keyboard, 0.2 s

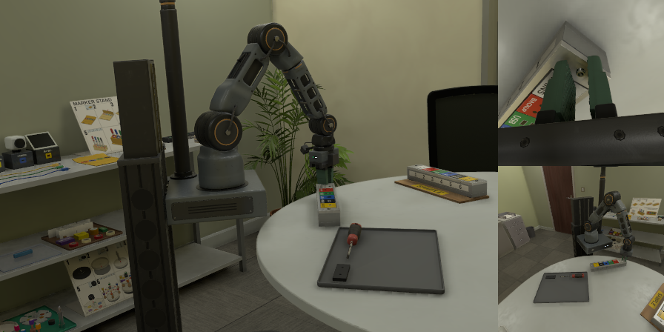R 229 418 1753, 1 100 0, 71 -1 70, 16. Base. Camera 483, -1 20 98, 100 7 0

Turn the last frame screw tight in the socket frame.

> f1 q16
